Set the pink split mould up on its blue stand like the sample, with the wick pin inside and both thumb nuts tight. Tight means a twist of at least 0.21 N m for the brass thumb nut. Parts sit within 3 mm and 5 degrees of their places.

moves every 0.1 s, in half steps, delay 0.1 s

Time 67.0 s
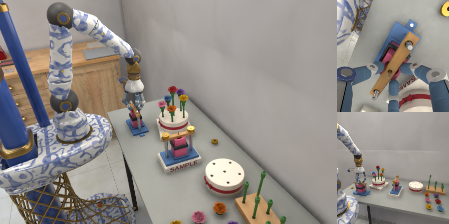C532 R451653512491599494591510539035t500473646i521514646m479514646e402540484

R499442506502494501500t500499500m499500500
R500450523503480499500
R502468543505462499500t500501500
R502488564505446499500
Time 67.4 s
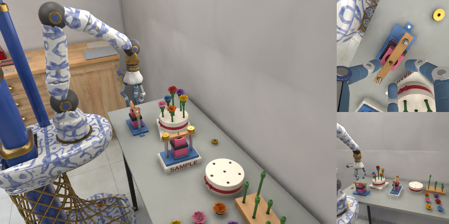C532 R451642515493600495587509549045t500469646i527515646m474515646e396539482

R500506574505434499500
R495522579507428500500
R494536578507428500500
R488548574505428499500
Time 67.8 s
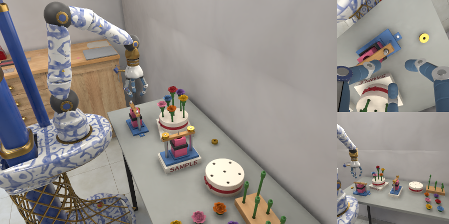C532 R451644531495600496555506584045t500470646i527516646m474515646e402540488

R484560574505430499500
R481574570507432497500
R483584564507438497500
R486584547505454496500
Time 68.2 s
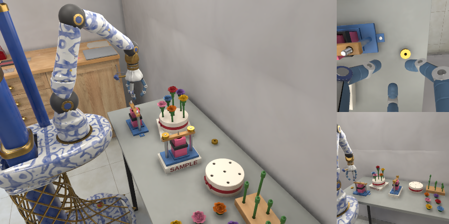C532 R448656544497600497513503599045t500470646i527516646m474515646e410544495

R491576527504472498500
R494558510
R499540502501496498500
R500520500
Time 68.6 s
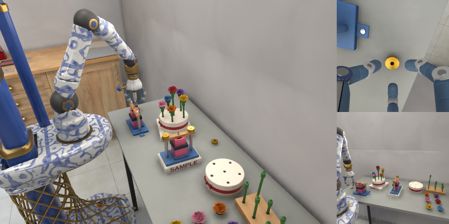C532 R446672551499600499489501599045t500470646i527516646m474515646e419550505

hold
hold
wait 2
R501500498
R499504497
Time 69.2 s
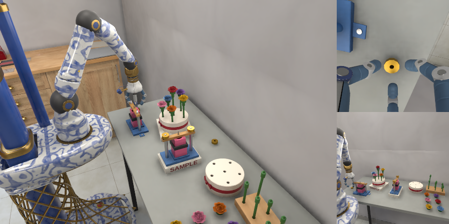C532 R446674551500600499488501599045t500470646i527516646m474515646e419550505

R500506496500502500500
R502508497
R501510498
R500510500
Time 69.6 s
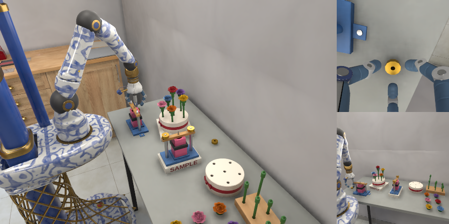C532 R446675551500600499489501599045t500470646i527516646m474515646e419551505

R500510500
R501510498
R498512499
R498512499
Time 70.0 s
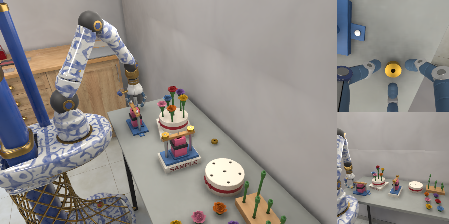C532 R446678551500600499489501599045t500470646i527516646m474515646e421552507

R500512500
R500510500
R500504500
hold
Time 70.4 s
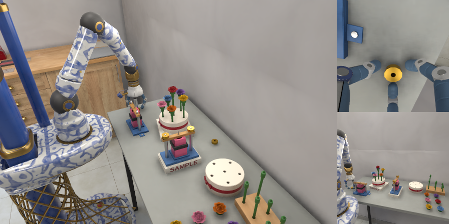C532 R446680551500600499489501599045t500470646i527516646m474515646e422553508

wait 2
Rt500504500i497498500m504498500
Rt500510500i492495500m508495500
Rt500511500i491494500m510494500
Rt500511500i490494500m510494500
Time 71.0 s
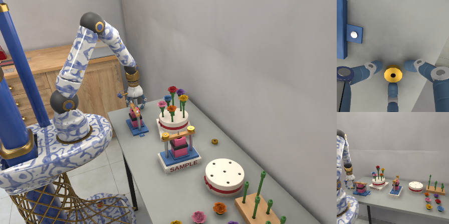C532 R446680551500600499489501599033t500476646i522513646m479512646e422553508

Rt500501499i498499499m502499499
Rt500504497i494497496m506496496
Rt500509494i489494493m512493492
Rt500510495i488493494m513492493
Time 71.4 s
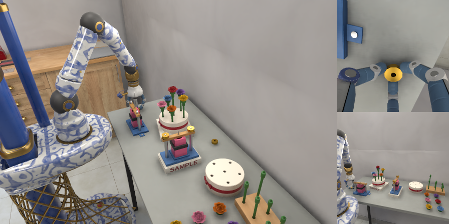C532 R446680551500600499489501599026t500479646i519511646m482511646e422553508

R500494500i489494495
R500480500t500508497i490495496m510493495
R501462494500496500500
R504442486500488500500
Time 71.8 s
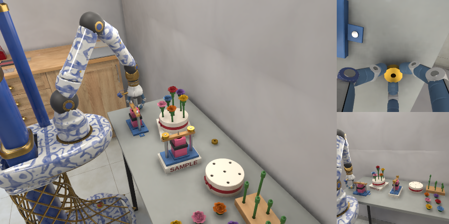C532 R446677551500600499489501599024t500480645i518510645m483511645e420551505

R507424472500474500500
R510412455500456500500t500509496i490494495m511492494
R513408438499440502500t500511495i488493494m513491493
R514412429499432502500t500512495i486492493m515490492
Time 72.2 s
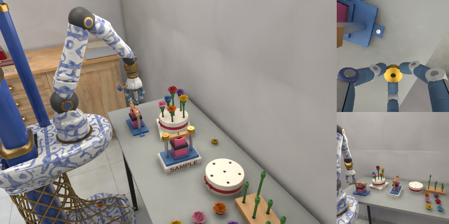C532 R448664545500600500471500596024t500480646i518510645m482510645e414545496

R514422425499428502500t500513494i485492492m516490491
R512432421497428501500
R511444418497428501500m515489491
R510454417497428501500
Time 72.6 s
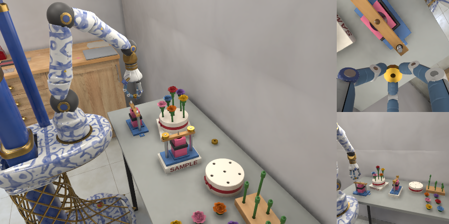C532 R451647530500600500428500570024t500480645i517509645m483510645e400539484

R508466416499426502500
R506478415499428502500
R504496423498436499500
R503516439498450499500
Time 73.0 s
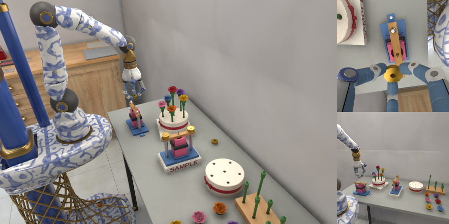C532 R452639510500600500402500518024t500480645i517510645m482510645e387538479

R503528460497466501500
R502532480497482501500
R501526494t500511495i489494494m513490492
Rt500512495i487493494m515490492
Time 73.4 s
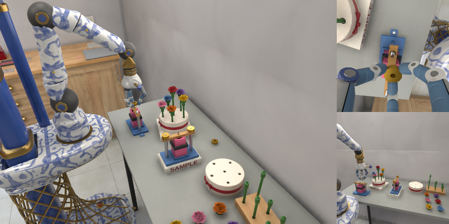C532 R453644503500600500400500498024t500480645i517510645m482510645e389538479

R499502502t500508497i492495497m510492495
hold
Rt500509496i492495496
R501500498
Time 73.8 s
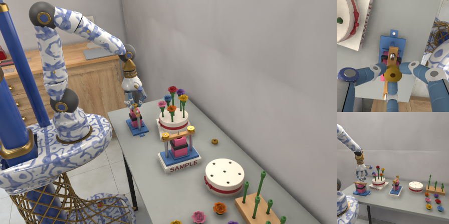C532 R453646503500600499400500497024t500480646i518510646m482509646e390538479

R504502493
R506502490
R508502491
R508500491
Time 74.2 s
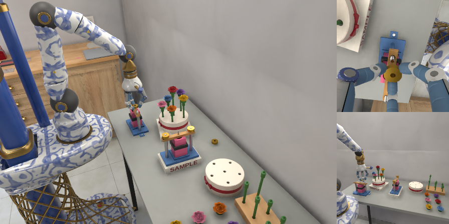C532 R454646502500600499400500497024t500480646i517510645m482509646e391538479

R506500490
R506500490
R506502490
R506502494
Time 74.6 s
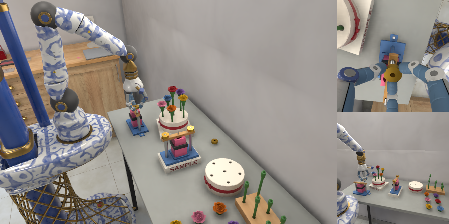C532 R455647500500600499400500497024t500480646i517510645m482509646e391538479

R502504497
R500504500
R500504500
R500506500
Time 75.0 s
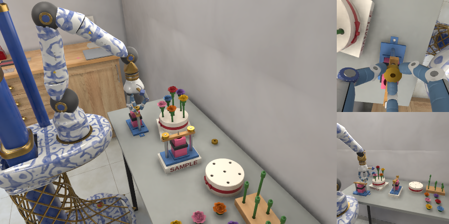C532 R456648499500600499400500497024t500480646i517510645m482509646e392538479

R500508500
R500508500
R500508500
R500508500
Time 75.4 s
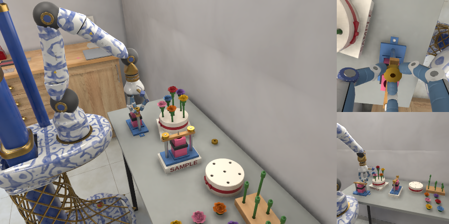C532 R456649499500600499400500497024t500480646i517510645m482509646e394538479

R500506500
R500506500
R500504500
R500504500
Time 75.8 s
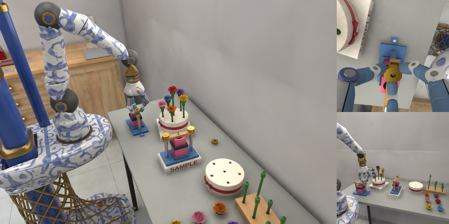C532 R456651499500600499400500497024t500480646i518510645m482510646e394538479

R500506500t500510496i491493496m511492494
R500500500t500511495i490492495m513491493
Rt500512495i489492494m514490493
hold
Ri488492494
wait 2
R500500500500522500500
R500500500500548500500t499518491i482488489m520486487
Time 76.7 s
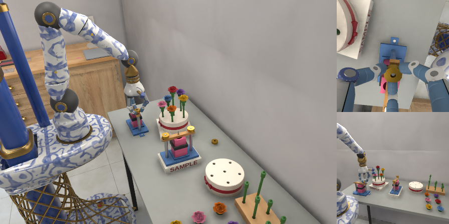C532 R456651499500600499400500499024t500480646i518509645m482510645e394538479

R500500500500578500500t499519490i480488488m521485486
R500500500501600498500t499515493i485492492m516487490
R500500500501612498500t499516492i483492491m517486489
R500500500500614500500t499518491i480490489m519484487
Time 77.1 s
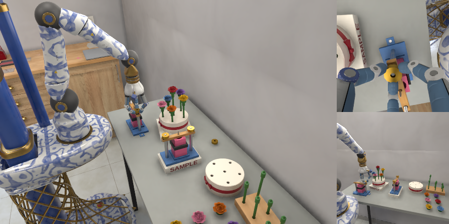C532 R455651499500600499417501556023t500480646i518508645m483510645e394538479

R500500500502614501500t499520489i478489486m522483484
R500500500501614498500t499521488i476488485m523482483
R500500500501614498500
R500500500500614500500i477488486
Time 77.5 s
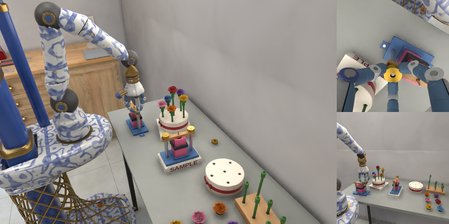C532 R455651499500600499475501597023t500481645i517508645m483510645e394538479

R502500501502614501500
R502500501500614500500
R500500500501616498500
R500500500501616498500
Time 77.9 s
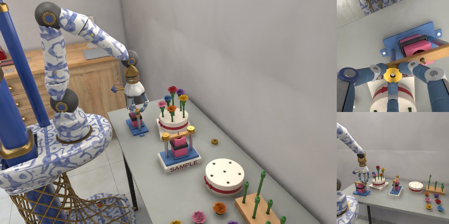C532 R455651499500600499554501584023t500481645i517508645m483510645e395538479

R501500498501614498500
R501500498500614500500
R500500500500614500500
R500500500501614498500
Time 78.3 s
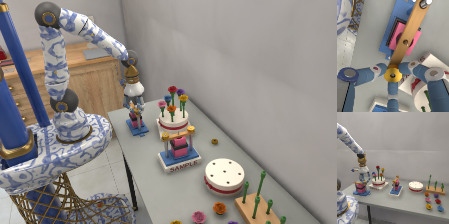C532 R455651499500600499600500506023t500481645i517508645m483510645e395538479

R500500500501614498500
R501500498501616498500
R501500498501616498500
R500500500501614498500i477489487m523481483
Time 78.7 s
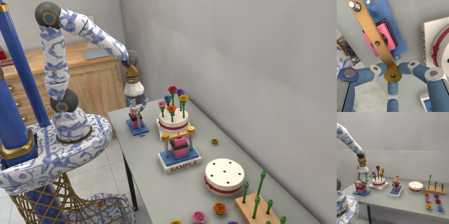C532 R455651499500600499571500430023t500481645i517508645m483510645e395538479

R500500500500614500500
R500500500500614500500
R500500500501614498500
R500500500501614498500
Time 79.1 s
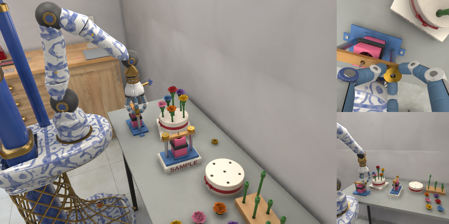C532 R456651499500600499497499400023t500481645i517509645m482509645e395538479

R500500500501614498500
R500500500500610500500
R500500500500592500500
R500500500500566500500
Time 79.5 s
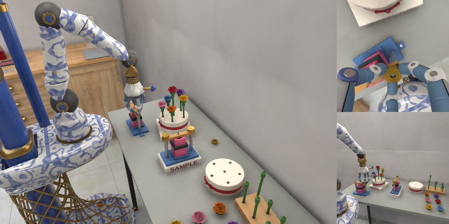C532 R456651499500600500432500427023t500481645i517509645m483509645e395538479

R500500500500536500500
Rt499519490i481490489m521482485
Rt499515493i486493493m515485490
Rt499515493
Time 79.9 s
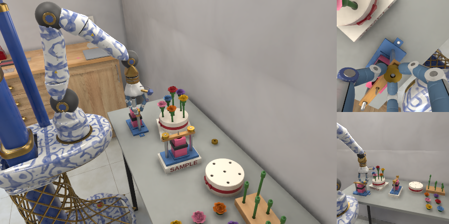C532 R456651499500600500413499451023t500481645i517509645m482509645e395538479

Rt500511495i489495495m513489493
R500500500500494500500t500504499i496498499m505496498
R500500500500484500500t500500499i501500500m500501500
R500500500500460500500t500499500i501500500m499501500
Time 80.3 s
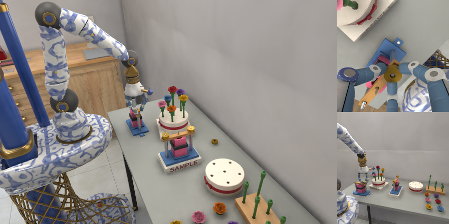C532 R456651499500600500414499450024t500480646i517510645m482509646e395538479

R500502500500434500500t500499499i501500499
R500500500500408500500t500498500i502501500m499501500
R500500500500390500500t500496500i503501500m497502500
R500500500500380500500t500497500i503501500
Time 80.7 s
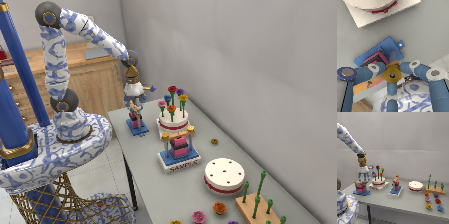C532 R455651499500600500444500417028t500478645i519511645m480510646e395538479

R500500500500378500500t500498500i503501500
R500500500499380502500t500498500i503502500m498502500
R500500500499380502500t500497501i503502501
R500500500500380500500m498502501
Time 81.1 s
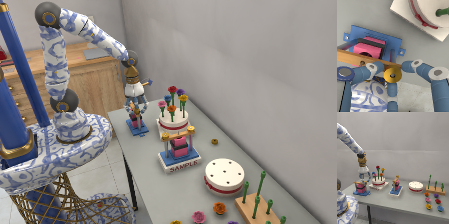C532 R455651499500600500527500404035t500474645i522512646m477512646e395538479

R500498500500380500500
R500498500500378500500
R500500500499378502500
R500500500499380502500
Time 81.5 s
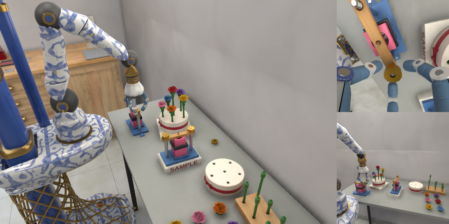C532 R455651499500600500591500459040t500472646i524514646m475514647e395538479

R500500500500380500500t500499500
R500500500500380500500
R501500498499380502500
R500500500499380502500
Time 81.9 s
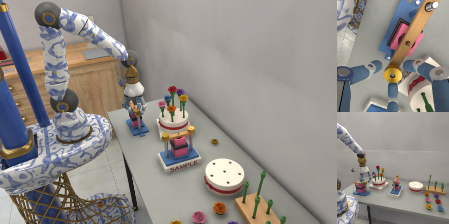C532 R455651499500600500590500544041t500471646i524514646m475514647e394538479

R500500500500378500500
R500500500500378500500
R500498500498380499500
R500500500497380501500
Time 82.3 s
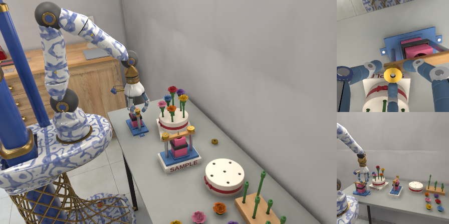C532 R455651499500600500513500599041t500471646i524514646m475514647e395538479

R500500500499380502500
R500500500499380502500
R500500500500380500500
R500498500500378500500
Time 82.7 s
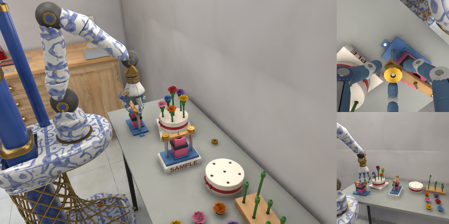C532 R455651499500600499432500574041t500471646i524514646m475514647e395538479

R500498500500384500500
R500500500500406500500
R500500500500434500500
R500500500500464500500
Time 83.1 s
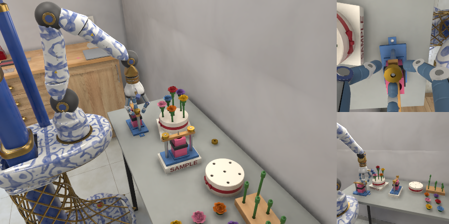C532 R455651499500600500400500507041t500471646i524514646m475514647e395538479

hold
hold
hold
R501500498500508500500t500505500i495498500m505497500
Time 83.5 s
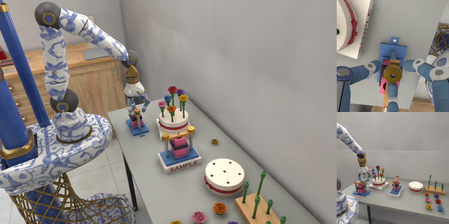C532 R455651499500600500400500497041t500471646i524514646m475514647e395538479

R501500498500518500500t500511500i490495500m510494500
R500500500500540500500t500511500i490494500m511494500
R500500500500566500500t500502499i497498498m504498498
R500500500500592500500t500507496i489494494m512492493
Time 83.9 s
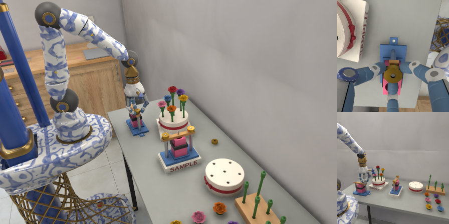C532 R456651499500600500401500512026t500479647i518510647m482511648e395538479

R500500500500610500500t500515491i478489486m521486485
R500498500500618500500t500520489i473487483m526483481
R500498500500620500500m526483482
R502498501501622498500
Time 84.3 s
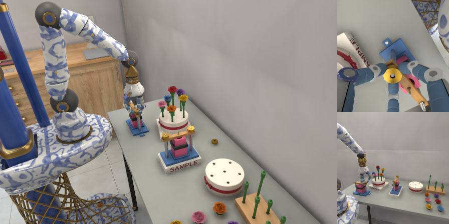C532 R455651499500600499444500583023t500481645i517508645m484511646e395538479

R502498501501622498500m525482482
R501498498501620498500
R501498498500620500500i474489483
R501496498500622500500
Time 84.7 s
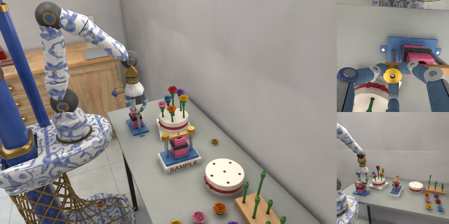C532 R455652499500600500528500596023t500481645i517508645m484511646e395538479

R501498498500622500500
R501498498501620498500
R501496498501620498500m524481482
R501498498501622498500
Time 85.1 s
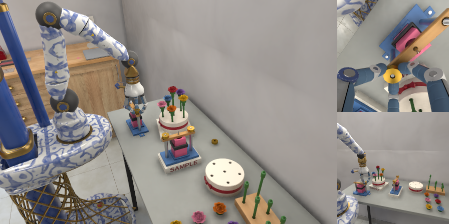C532 R455652499500600499592500540022t500481645i517508645m484511646e395538479

R501498498501622498500
R501496498500620500500
R500498500500620500500
R498498499501622498500
